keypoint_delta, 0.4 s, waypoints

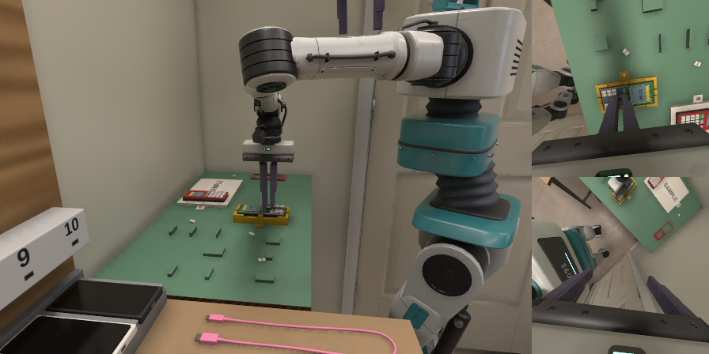R 263 -116 1026, 10 99 6, -47 -1 89, 128. L 7 338 845, 0 100 0, -99 0 13, 9. Base. Camera 388, 0 30 95, 100 0 0

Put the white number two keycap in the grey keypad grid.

L500503500495499501505499500 B500500500
